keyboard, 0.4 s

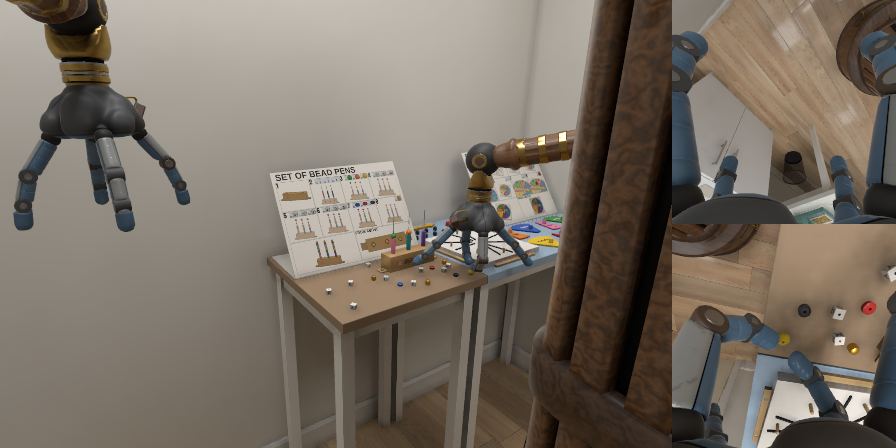R 348 403 935, -3 100 -1, 3 1 100, 21, tips 0 -21 162, 143 0 160, 0 20 163, -146 0 158. L -359 135 587, 0 100 0, 79 0 62, 195, tips 0 110 179, 110 0 179, 0 -110 179, -110 0 179. Base. Camera 1225, -1 28 96, 100 2 0

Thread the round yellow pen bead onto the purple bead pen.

R> f18 s1 x1
